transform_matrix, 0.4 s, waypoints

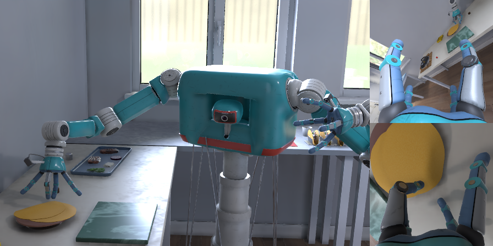R 611 -376 40, 30 18 -94, -79 -50 -35, 42, tips 0 -28 123, 93 0 112, 0 27 123, -92 0 112. L 303 360 317, 70 -70 -15, -71 -69 -11, 126, tips 0 73 123, 73 0 123, 0 -73 123, -73 0 123. Base. Camera 1506 676 569, -84 -51 -21, -52 85 2
right matrix: 0.528 -0.795 0.299 0.611 -0.849 -0.497 0.179 -0.376 0.007 -0.348 -0.937 0.040; gripper: 0.042; thumb: 0.000 -0.028 0.123; index: 0.093 0.000 0.112; middle: 0.000 0.027 0.123; ring: -0.092 0.000 0.112
left matrix: 0.026 -0.712 0.701 0.303 -0.186 -0.693 -0.697 0.360 0.982 -0.112 -0.151 0.317; gripper: 0.126; thumb: 0.000 0.073 0.123; index: 0.073 0.000 0.123; middle: 0.000 -0.073 0.123; ring: -0.073 0.000 0.123
base: 0.000 0.000 0.000

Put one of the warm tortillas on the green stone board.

right matrix: 0.528 -0.795 0.299 0.623 -0.849 -0.497 0.179 -0.384 0.007 -0.348 -0.937 0.029; index: 0.096 0.000 0.108; ring: -0.096 0.000 0.108
